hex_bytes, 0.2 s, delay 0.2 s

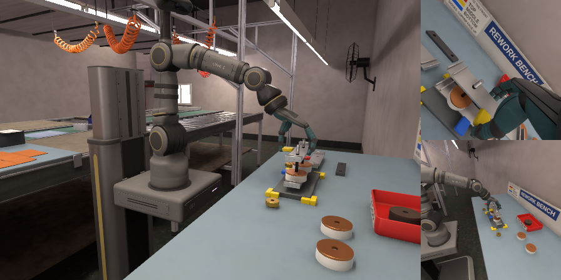R 230 157 691, 0 100 -2, 89 -1 -46, 60, tips 13 4 104, 17 76 105, 3 77 106. Base. Camera 258, 0 19 98, 100 0 0

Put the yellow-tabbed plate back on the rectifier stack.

7FF80586C80080080071B800800800800800800800800800800800800
